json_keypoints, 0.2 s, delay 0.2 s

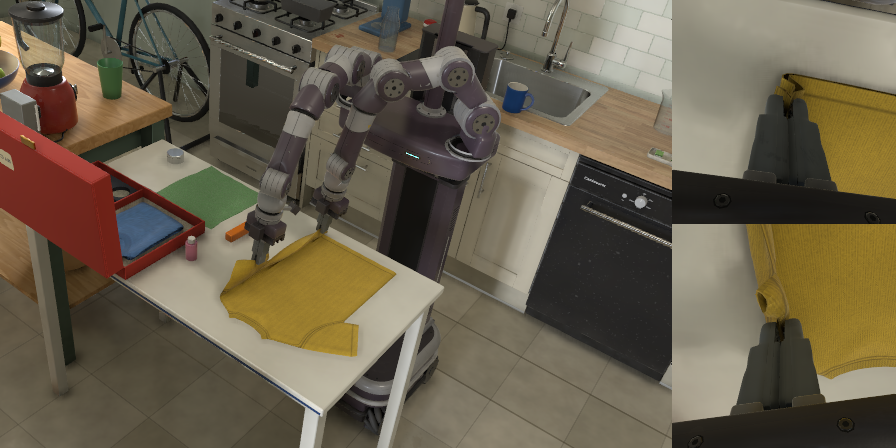R 598 -87 892, 13 -5 -99, 0 100 -5, 5. L 315 -87 846, 0 -14 -99, 0 99 -14, 4. Base. Camera 1722 818 2048, -70 -43 -58, -59 80 12
{"right": {"points": [582.9, -80.6, 1011.0, 598.2, -99.1, 892.8, 598.2, -74.6, 891.5]}, "left": {"points": [314.6, -69.9, 964.5, 315.1, -74.6, 844.0, 315.0, -98.7, 847.4]}, "base": [0.0, 0.0, 0.000]}

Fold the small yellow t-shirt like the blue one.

{"right": {"points": [578.3, -32.1, 999.6, 600.0, -54.2, 882.9, 600.1, -28.6, 880.9]}, "left": {"points": [313.7, -42.8, 960.3, 314.6, -59.9, 841.2, 314.6, -79.4, 845.6]}, "base": [0.1, 0.0, 0.000]}
